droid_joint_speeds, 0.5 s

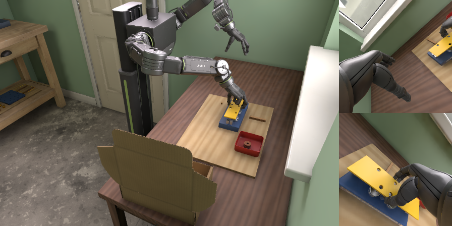R joints 106 48 -116 100 64 -53 64, 596 -214 85, -1 1 -100, 100 1 -1, 46, tips 13 9 105, 20 67 105, 5 67 105, -8 36 47, -18 35 43. L joints 131 21 -113 104 88 -68 83, 517 17 244, 0 0 -100, -100 0 0, 81, tips 13 10 103, 18 -89 104, 3 -90 105, -11 -90 102, -24 -88 86. Torso joints 650. Base. Camera 771 -1215 770, -37 71 -60, 90 44 -3

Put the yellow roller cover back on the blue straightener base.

[-0.03, 0.00, -0.01, 0.00, -0.04, 0.02, 0.03, 0.61, 0.000, 0.000, 0.000, 0.000, 0.000, 0.000, 0.000, 0.000, 0.000, 0.000, 0.000, 0.000, 0.000, 0.000, 0.000, 0.00, 0.00, 0.00, 0.00, 0.00, 0.00, 0.00, 0.00, 0.000, 0.000, 0.000, 0.000, 0.000, 0.000, 0.000, 0.000, 0.000, 0.000, 0.000, 0.000, 0.000, 0.000, 0.000, 0.000, 0.000, 0.000, 0.000]
